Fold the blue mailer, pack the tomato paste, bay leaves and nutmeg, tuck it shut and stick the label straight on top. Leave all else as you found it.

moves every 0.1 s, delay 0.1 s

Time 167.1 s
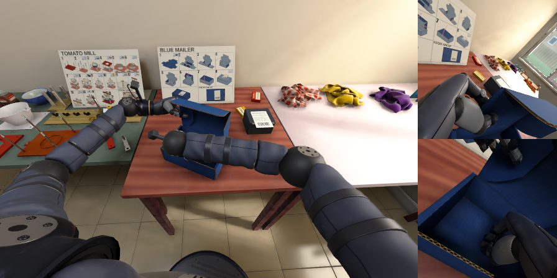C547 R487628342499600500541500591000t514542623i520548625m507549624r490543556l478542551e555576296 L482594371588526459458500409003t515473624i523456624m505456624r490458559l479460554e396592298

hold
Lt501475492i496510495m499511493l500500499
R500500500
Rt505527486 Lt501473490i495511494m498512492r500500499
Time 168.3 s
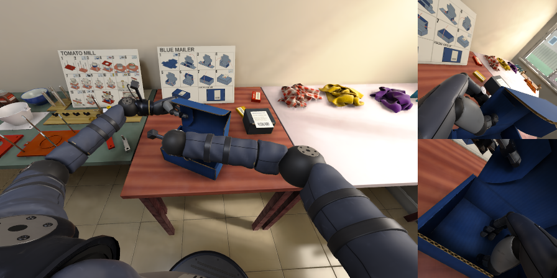C547 R487627342499600501540500591050t516516625i527580628m505581628r490541561l478540555e555576297 L482595371588526459458500409008t515476624i522453624m506453625r490457558l478459553e396592298

Rt499488499i497510498m501515497r500500502l500500502 Lt499511500i501478501m501475501r500500502
Rt500493499i499502499m502514497r500500502 Lt499512500i501481502m500480501r500503504l500500502
Rr500500502 Li501484501m500485500r500502504l501502503
Rt500502500i500501500m500499500r500500502l501499502 Lr500501503l501502503
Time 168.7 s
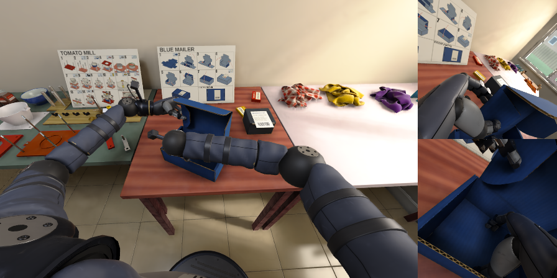C547 R487628342499600500541500591083t515499624i524594626m507601624r490540564l478540558e555576296 L482595371588526459458500409043t515490624i523432625m506431625r490460562l478460555e396592297

Rt500510501i500499501m499492502r500500501l501499501 Lm500497500r500500502l501502503
Rt500518501i499495501m499487502r500500497l501500498 Lt499498500r500500502
Rt501519501i499492501m500488501r500500497 Lt499497500r500500502l501500502
Rt500493500i500499499m500497500r500500502l500500501 Lt499496500r500500502
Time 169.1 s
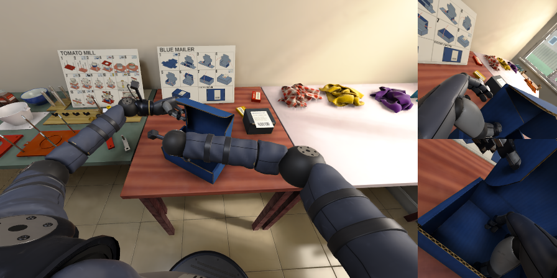C547 R487628342499600500541500591066t515511625i524592627m506592625r490540563l479539557e555576296 L482595371588526459458500409047t515491624i523429625m506428625r490460564l479462558e396592297

Rt499486499r500500502l500500502 Lt499495500l500499501
Rt499481499m500504500r500500502 Lr500500501l500499501
Rr500500501l500500501 Lt499496500
Rt500496499m501502500 Lt500496500
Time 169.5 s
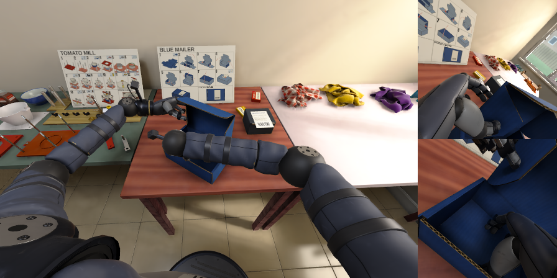C547 R488628342499600500541500591075t515501625i524592625m506590625r490540565l479539559e555576296 L482595371588526459458500409044t515487624i523429625m506428625r490460566l479461559e396592297

Rm501503500
hold
Rm500503501
hold
Rm500503501
hold
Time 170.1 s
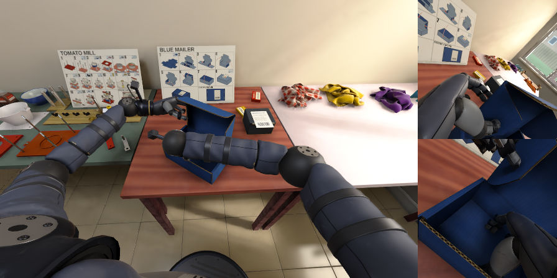C547 R488628342500600501541500591074t515503624i524592625m506591625r490540566l478539559e555576296 L482595371588526459458500409042t515486624i523429625m506428625r490460566l479461559e396592297

Rt500495500
Rm500504500
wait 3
Lt500498501
hold
Rt501497499
Rm500501501 Lt500499500
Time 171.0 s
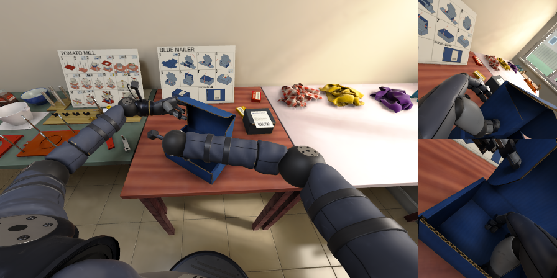C547 R487628342500600501541500591077t515501625i524592625m506593625r490540566l478539559e555576296 L482595371588526459458500409042t515485625i523429625m506428625r490460566l479461559e396592297

hold
hold
Rt500496499 Lt500500499
hold
Rm500501500
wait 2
